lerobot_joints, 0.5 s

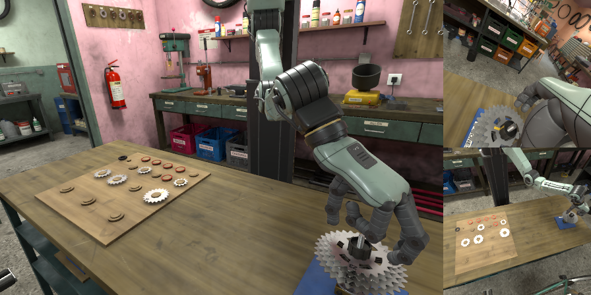R joints -17 51 57 25 -80 -38, 773 315 161, -2 2 -100, 54 84 1, 83, tips 20 4 149, 30 107 150, 8 107 150, -14 48 80. Torso joints 645. Base. Camera 1150 226 450, -86 -36 -37, -36 93 -5
{"j1.pos": -16.9, "j2.pos": 51.4, "j3.pos": 57.2, "j4.pos": 24.7, "j5.pos": -80.2, "j6.pos": -38.1, "grip.pos": 72, "thumb_x.pos": 19.8, "thumb_y.pos": 4.5, "thumb_z.pos": 149.2, "index_x.pos": 30.3, "index_y.pos": 106.8, "index_z.pos": 150.2, "middle_x.pos": 8.2, "middle_y.pos": 107.1, "middle_z.pos": 149.8, "ring_x.pos": -13.6, "ring_y.pos": 48.3, "ring_z.pos": 79.6, "t1.pos": 645.1, "forward.pos": 0.0, "left.pos": 0.0, "turn_left.pos": 0.0}

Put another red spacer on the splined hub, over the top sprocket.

{"j1.pos": -16.9, "j2.pos": 52.5, "j3.pos": 58.7, "j4.pos": 24.5, "j5.pos": -82.7, "j6.pos": -37.0, "grip.pos": 73, "thumb_x.pos": 19.9, "thumb_y.pos": 4.3, "thumb_z.pos": 149.2, "index_x.pos": 30.3, "index_y.pos": 107.9, "index_z.pos": 150.2, "middle_x.pos": 8.1, "middle_y.pos": 106.6, "middle_z.pos": 149.7, "ring_x.pos": -13.6, "ring_y.pos": 48.3, "ring_z.pos": 80.2, "t1.pos": 645.1, "forward.pos": 0.0, "left.pos": 0.0, "turn_left.pos": 0.0}
